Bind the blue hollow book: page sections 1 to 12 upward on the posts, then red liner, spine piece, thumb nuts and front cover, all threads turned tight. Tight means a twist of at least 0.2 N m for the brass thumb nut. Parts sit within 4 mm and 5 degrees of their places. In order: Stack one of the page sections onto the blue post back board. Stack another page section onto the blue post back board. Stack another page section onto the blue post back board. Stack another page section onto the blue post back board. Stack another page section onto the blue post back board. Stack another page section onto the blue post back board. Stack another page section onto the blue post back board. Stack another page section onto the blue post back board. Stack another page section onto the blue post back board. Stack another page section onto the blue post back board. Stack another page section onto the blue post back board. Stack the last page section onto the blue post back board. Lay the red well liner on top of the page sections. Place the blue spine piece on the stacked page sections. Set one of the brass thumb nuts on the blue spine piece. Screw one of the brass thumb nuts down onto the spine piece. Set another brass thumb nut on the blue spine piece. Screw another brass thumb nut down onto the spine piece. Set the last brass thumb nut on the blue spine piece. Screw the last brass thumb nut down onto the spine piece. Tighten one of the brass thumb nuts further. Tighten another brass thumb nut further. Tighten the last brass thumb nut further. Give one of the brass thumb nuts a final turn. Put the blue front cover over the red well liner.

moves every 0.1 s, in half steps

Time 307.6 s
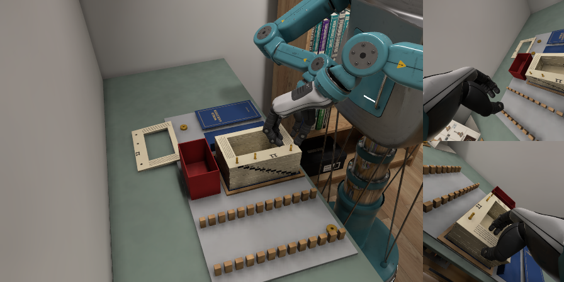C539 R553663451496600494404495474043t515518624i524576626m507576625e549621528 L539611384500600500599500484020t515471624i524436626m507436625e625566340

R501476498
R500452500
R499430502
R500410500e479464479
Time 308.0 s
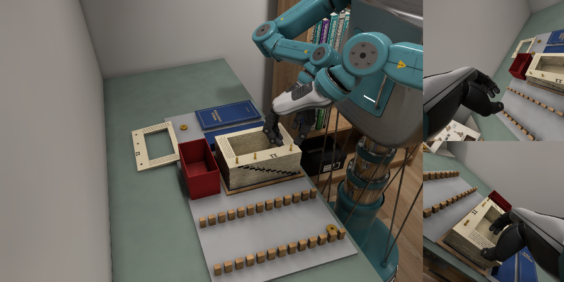C539 R553653451496600493404495474044t515517624i524577625m507577625e548618526 L539611384500600500599500484020t515471624i524436626m507436625e625566340

R496402501500500500500e469444478
R481410509500498500500e461424497
R461428519502496499500e459412525
R438448533502496499500e465406558
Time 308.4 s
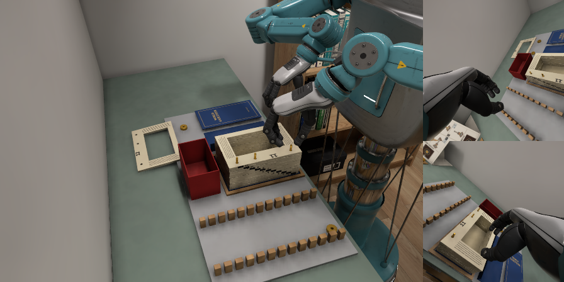C539 R548634453497600494404495472045t515517624i523577625m507577625e540603526 L539611384500600500599500484020t515471624i524436626m507436625e625566340

R418466542502494499500e483428583
R409474545502492499500e498456589
R408476547502492499500e508470584
R406474547502494499500e511478574
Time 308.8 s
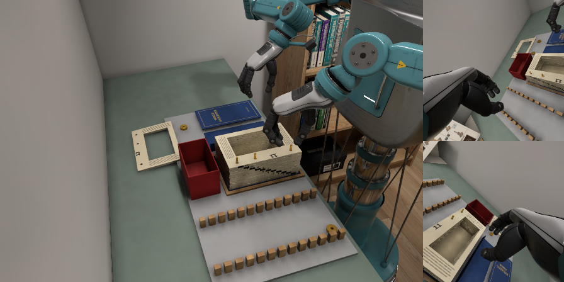C539 R530628463498600496406497467045t515517624i523577625m507577625e539591544 L539611384500600500599500484020t515471624i524436626m507436625e625566340

R406474547502494499500e514486563 L500500500
R408476547502492499500
R408474547502492499500
R408474547502492501500
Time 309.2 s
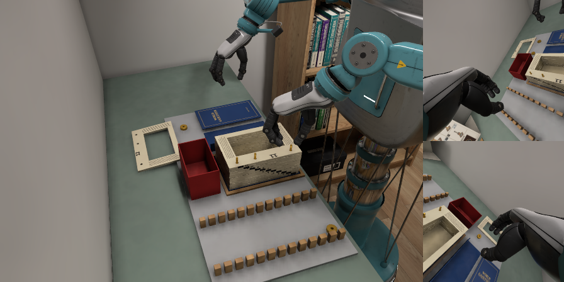C539 R511622473500600498407499462045t515517624i523577625m507577625e542588555 L539611384500600500599500484020t515471624i524436626m507436625e625566340

R409474545502492501500
R411476544502494501500
R418478542502494501500
R438484533502496501500
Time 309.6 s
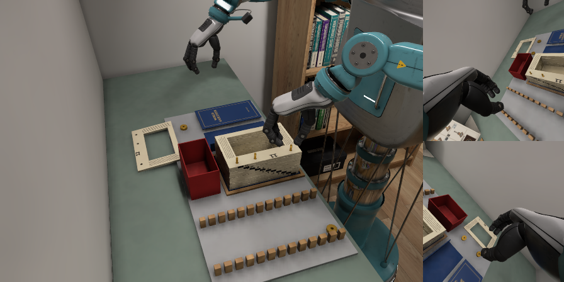C539 R492617482500600499410500457045t515517624i523577625m507577625e543585559 L539611384500600500599500484020t515471624i524436626m507436625e625566340

R460488521502498501500
R481494509502498501500
hold
hold
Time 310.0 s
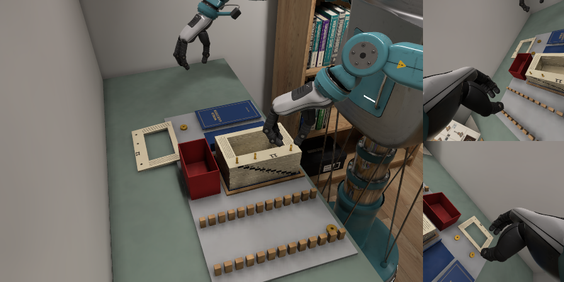C539 R487616485500600500410500456045t515517624i523577625m507577625e543584559 L539611384500600500599500484020t515471624i524436626m507436625e625566340

hold
Rt500499500i500502500m500499500
Rt500493501i498509501m499490497
Rt500483501i495519501m498473479
Rt501475499i494523499m499471463
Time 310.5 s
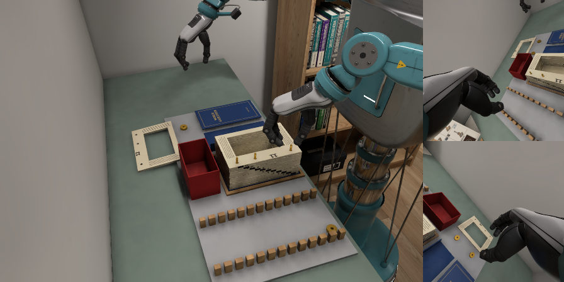C539 R487616485500600500410500456050t514510625i522586627m505564619e543584559 L539611384500600500599500484020t515471624i524436626m507436625e625566340

Rt501478498i494519497m501480458
Rm501492475
Rt500494499m501499488
Rm500499494
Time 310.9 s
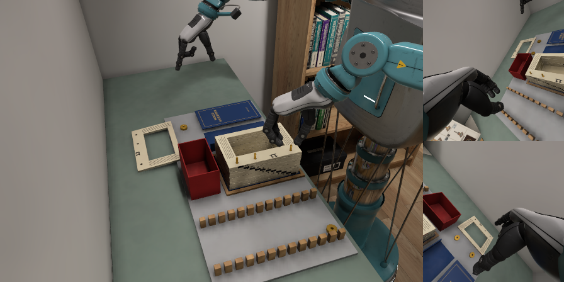C539 R487616485500600500410500456071t515488623i516605624m506544579e543584559 L539611384500600500599500484020t515471624i524436626m507436625e625566340

hold
R500506500e499514498 L500506500e496516499
R500520500m500500499e497550491 L500520500e490558497
R499538498e495584484 L498538499e485596495
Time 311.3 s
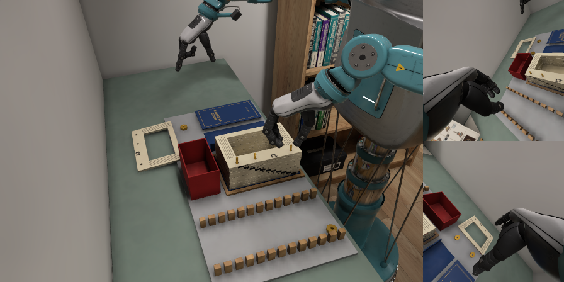C539 R487618485500600500410500456071t515488623i516605624m506544574e542588558 L539612384500600500599500484020t515471624i524436626m507436625e624571340

R499546498e496596480 L498546499501498498500e482610497
R498540499e496588480 L500540500e483602501
R501526502e498570480 L502526501e484582504
Re499544483 Le488554505
